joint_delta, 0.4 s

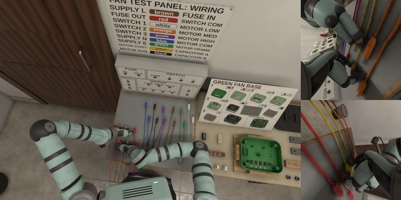R joints 76 17 -79 115 45 -82 40, 372 146 7, 54 0 -84, 0 100 0, 10, tips 14 24 90, 15 55 91, 5 36 61. L joints 119 67 -144 129 135 25 -98, 451 169 5, 53 0 -85, 0 100 1, 5, tips 15 -26 90, 15 -50 91, 6 -38 52. Torso joints 175. Base. Camera 223 -11 1146, 35 5 -93, 14 -99 0

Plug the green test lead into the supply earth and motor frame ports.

R543533545526570484486501t500499500i500501500m500501501 L589495492496551439549505t500503501i500496500m500501509 B500500500
